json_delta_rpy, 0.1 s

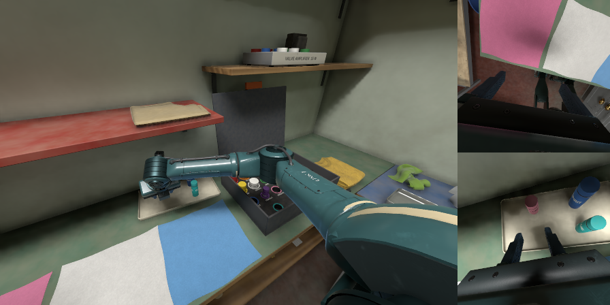R 606 -92 75, 57 -4 -82, -7 -100 0, 45. L 330 269 210, 0 0 -100, 0 -100 0, 110. Base. Head -33 30. Camera 105 -49 497, 73 -47 -50, -55 -84 0

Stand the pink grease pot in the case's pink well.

{"right": {"position": {"x": 12.1, "y": -1.7, "z": -4.0}}}
